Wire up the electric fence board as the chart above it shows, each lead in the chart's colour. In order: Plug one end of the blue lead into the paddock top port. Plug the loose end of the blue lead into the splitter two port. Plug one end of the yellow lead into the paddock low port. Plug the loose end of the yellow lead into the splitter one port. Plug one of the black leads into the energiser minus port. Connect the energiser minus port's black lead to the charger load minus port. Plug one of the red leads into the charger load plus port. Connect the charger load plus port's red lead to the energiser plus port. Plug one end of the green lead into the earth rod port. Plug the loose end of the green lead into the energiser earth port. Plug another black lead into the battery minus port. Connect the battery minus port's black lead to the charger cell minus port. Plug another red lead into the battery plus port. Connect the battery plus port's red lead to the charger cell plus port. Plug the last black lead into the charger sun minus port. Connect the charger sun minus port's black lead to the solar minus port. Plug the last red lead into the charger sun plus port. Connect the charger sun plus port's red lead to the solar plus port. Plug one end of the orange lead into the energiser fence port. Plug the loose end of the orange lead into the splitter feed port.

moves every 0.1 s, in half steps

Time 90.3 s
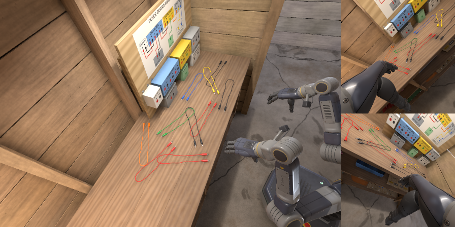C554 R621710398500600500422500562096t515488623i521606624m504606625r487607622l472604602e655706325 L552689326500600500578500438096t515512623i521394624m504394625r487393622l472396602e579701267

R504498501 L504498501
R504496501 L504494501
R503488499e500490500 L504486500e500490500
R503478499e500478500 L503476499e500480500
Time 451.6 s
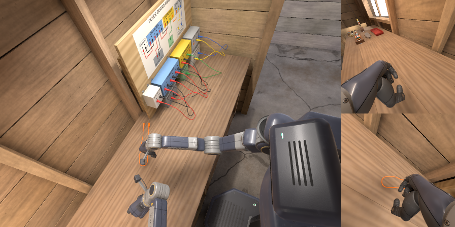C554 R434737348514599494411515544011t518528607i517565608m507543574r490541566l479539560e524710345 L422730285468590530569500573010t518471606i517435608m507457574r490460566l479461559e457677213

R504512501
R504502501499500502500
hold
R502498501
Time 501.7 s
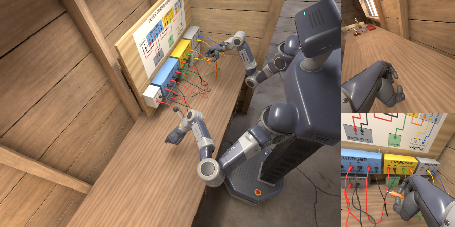C554 R537698500458589484444488582001t518535606i519556608m507545563r490543556l478541551e609722465 L465730372468590530569500573010t518471606i517435608m507457574r490460566l479461559e515674301

R508500624507552503500
R509502622507552503500
R510504620510554502500
R513506611510554502500
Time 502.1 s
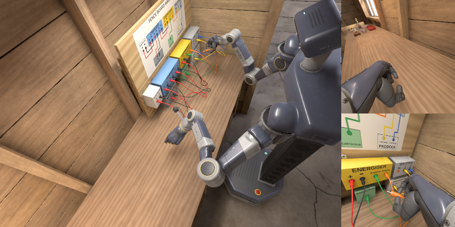C554 R538699528454589506480483596001t518535606i519556608m507545563r490543556l478541551e607719468 L465730372468590530569500573010t518471606i517435608m507457574r490460566l479461559e515674301

R517510602510554502500
R520514590509556499500
R518518583509556499500e483486515
R505524584510554497500e477478519
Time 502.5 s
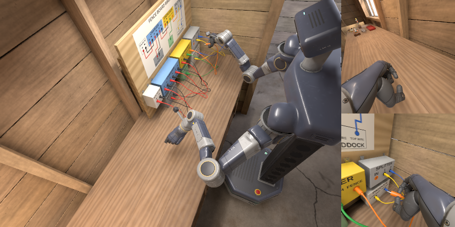C554 R542702549461588528520478595001t518535606i519556608m507545563r490543556l478541551e604717471 L466730372468590530569500573010t518471606i517435608m507457574r490460566l479461559e515674301

R486534583510550497500e463468522
R456536566507534499500
R436536545504518500500
R439528529503510499500
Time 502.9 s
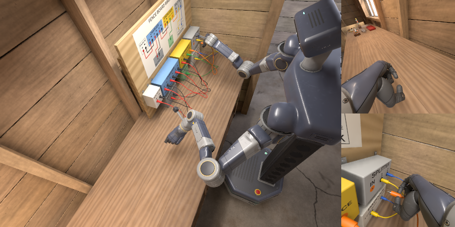C554 R533710563470587539540475588001t518535606i519556608m507545563r490543556l478541551e595709476 L465730373468590530569500573010t518471606i517435608m507457574r490460566l479461559e515674301

R451518519
R468510511503502499500
R481506505t502510495i502491495
R493502501500500500500t501506497i501494497
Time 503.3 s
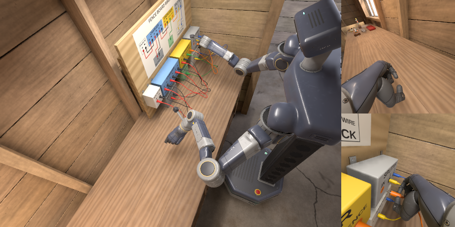C554 R527712566471587541542473587001t518535606i519557608m507545563r490543556l478541551e590704477 L466730372468590530569500573010t518471606i517435608m507457574r490460566l479461559e515674301

Rt501505498i500495498
R501498498i500495498
hold
hold
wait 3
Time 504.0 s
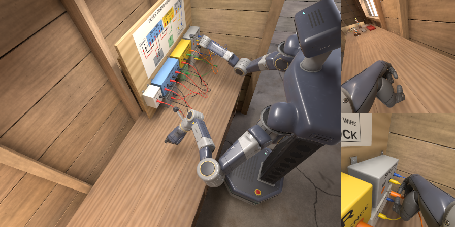C554 R526712566471587540542474587001t518534606i518557608m507545563r490543556l478541551e590704477 L465730372468590530569500573010t518471606i517435608m507457574r490460566l479461559e515674301

hold
R497500497500506500500
R493498497500512500500
R490498498
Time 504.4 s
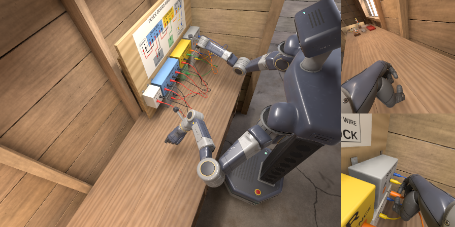C554 R525712565473587542546474585001t518534606i518557608m507545563r490543556l478541551e588702477 L466730373468590530569500573010t518471606i517435608m507457574r490460566l479461559e515674301

R490498503
R492498503
R494498504
R496498505
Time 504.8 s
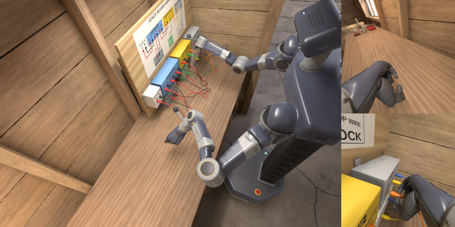C554 R523712567474587542546474585001t518534606i518557608m507545563r490543556l478541551e586700478 L466730373468590530569500573010t518471606i517435608m507457574r490460566l479461559e515674301

R497498503
R497498501500500500500
Rt501507497i501494497
Rt501508496i501493496
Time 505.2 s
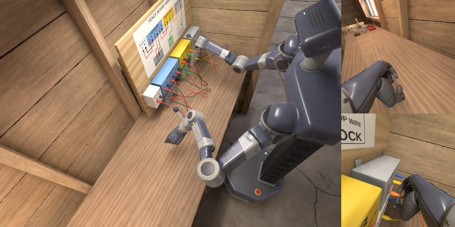C554 R523712567474587542546474585001t518535606i518557608m507545563r490543556l478541551e585699478 L466730372468590530569500573010t518471606i517435608m507457574r490460566l479461559e515674301

Rt502509495i502492495
R498498499t502513494i502488493
R493498501t503521487i504481486m500500501r500499501l500500501
R487498501t504528479i504474477
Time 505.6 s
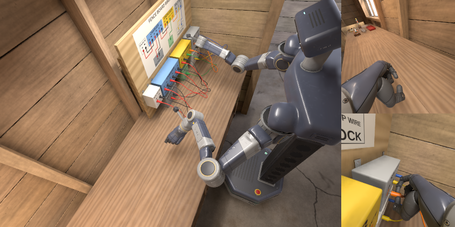C554 R522712568474587542547474584000t516536605i522557609m507545563r490543556l478541552e585698478 L466730373468590530569500573010t518471606i517435608m507457574r490460566l479461559e515674301

R479498498i501473475
R479498498t508528480i505472475r500501499l501500499
R479496498i506472477m500500499
R477496497i507472477
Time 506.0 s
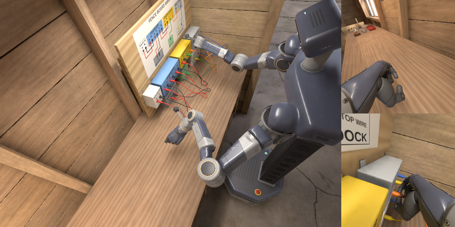C554 R520712568474587541547474584000t514538605i518558608m507545563r490543556l478541551e583696479 L466730373468590530569500572010t518471606i517435608m507457574r490460566l479461559e515674301

R477496497
hold
hold
R488498497
